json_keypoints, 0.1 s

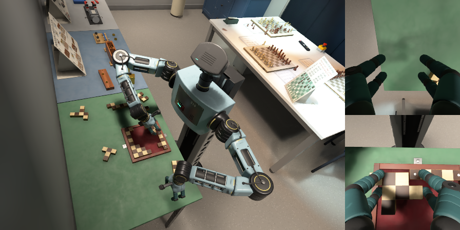R 222 -105 68, -53 10 -84, 19 98 -1, 58, tips 19 -39 131, 19 35 131, -19 44 131, -19 -45 131. L 366 272 91, 0 0 -100, -22 -97 0, 59, tips 19 38 131, 19 -37 131, -19 -38 131, -19 38 131. Base. Camera 737 450 1101, -49 -42 -76, -79 59 18
{"right": {"points": [284.8, -116.2, 169.5, 214.2, -142.9, 68.4, 229.1, -66.3, 68.0], "thumb": [18.5, -38.8, 131.2], "index": [18.6, 35.5, 131.1], "middle": [-18.6, 44.3, 130.9], "ring": [-18.6, -45.0, 130.9]}, "left": {"points": [366.3, 272.6, 211.1, 357.4, 233.9, 91.2, 375.1, 310.9, 91.0], "thumb": [18.6, 37.7, 131.3], "index": [18.6, -37.4, 130.9], "middle": [-18.6, -38.2, 130.9], "ring": [-18.6, 38.4, 131.2]}, "base": [0.0, 0.0, 0.000]}

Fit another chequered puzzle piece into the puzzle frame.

{"right": {"points": [274.5, -112.5, 165.0, 201.8, -136.1, 64.6, 218.9, -59.7, 64.8], "thumb": [18.5, -39.5, 131.5], "index": [18.6, 35.2, 131.1], "middle": [-18.6, 34.8, 130.9], "ring": [-18.6, -36.0, 130.9]}, "left": {"points": [366.6, 272.2, 211.0, 357.7, 233.4, 91.0, 375.4, 310.7, 90.9], "thumb": [18.6, 37.5, 131.3], "index": [18.6, -37.6, 131.3], "middle": [-18.6, -38.5, 130.9], "ring": [-18.6, 38.7, 131.2]}, "base": [-0.1, -0.1, 0.000]}
